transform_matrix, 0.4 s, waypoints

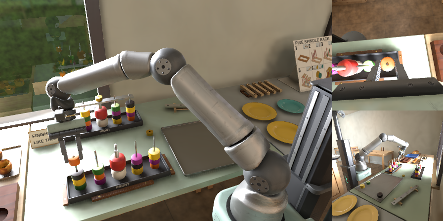R 512 -326 145, 0 50 -87, 100 0 0, 33. Base. Camera 467 358 718, -31 -79 -53, -93 36 1
matrix: 0.001 1.000 -0.002 0.512 0.866 0.000 0.500 -0.326 0.500 -0.002 -0.866 0.145; gripper: 0.033
base: 0.000 0.000 0.000

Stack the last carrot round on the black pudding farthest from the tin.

matrix: 0.001 1.000 -0.001 0.512 0.867 0.000 0.498 -0.326 0.498 -0.002 -0.867 0.109; gripper: 0.030
